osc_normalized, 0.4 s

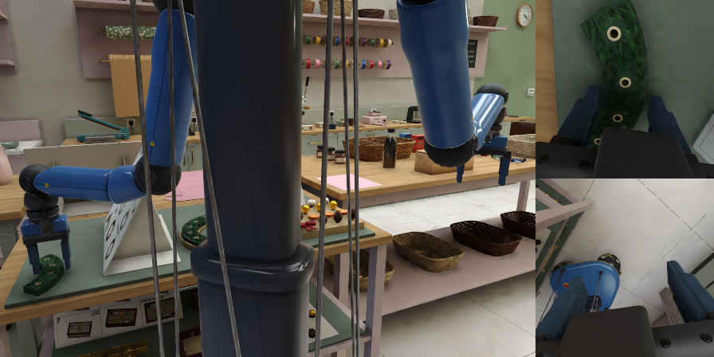R 554 -414 210, 0 0 -100, 0 -100 0, 94. L 36 612 38, 0 0 -100, 68 -74 0, 59. Base. Camera -588 -192 466, 91 33 -24, 33 -94 -1

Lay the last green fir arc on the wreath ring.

[0.000, 0.000, 0.000, 0.000, 0.000, 0.000, -1.00, -0.004, 0.003, -0.035, 0.000, 0.000, 0.000, -0.24, 0.000, 0.000, 0.000]
